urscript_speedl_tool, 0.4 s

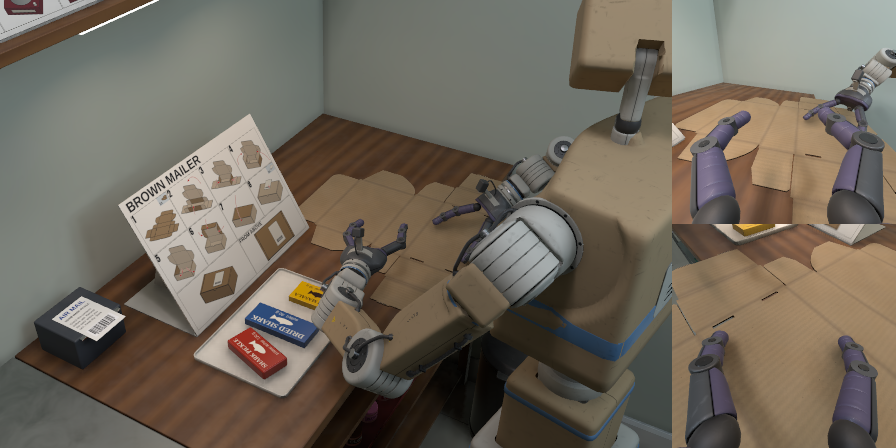R 264 1034 1384, -78 57 -25, -31 -1 95, 126, tips 0 -74 146, 0 74 147. L 96 944 1304, 36 -4 93, 92 -14 -36, 80, tips 0 49 146, 0 -48 146. Base. Camera 1058, 0 58 81, 100 0 0

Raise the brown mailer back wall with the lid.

speedl(in_tool([-0.035, -0.001, 0.010, -0.05, 0.06, -0.07]), a=5) # right
rq_move(0) # right
set_thumb([0.000, 0.000, 0.000]) # right
set_index([0.000, 0.000, 0.000]) # right
speedl(in_tool([-0.012, 0.009, 0.003, 0.00, 0.00, 0.00]), a=5) # left
rq_move(93) # left
set_thumb([0.000, 0.000, 0.000]) # left
set_index([0.000, 0.000, 0.000]) # left
set_base([0.000, 0.000, 0.000])
